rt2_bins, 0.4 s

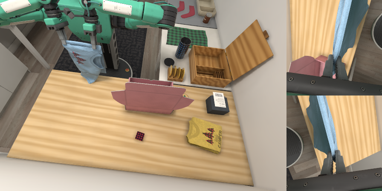R 429 -28 331, 40 16 -90, 92 -7 39, 7. L 434 139 331, 39 0 -92, -92 1 -39, 7. Base. Camera 991 431 888, -46 1 -89, -10 99 7

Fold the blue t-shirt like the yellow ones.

0 126 128 101 128 142 130 237 126 127 101 127 142 128 237 128 128 128
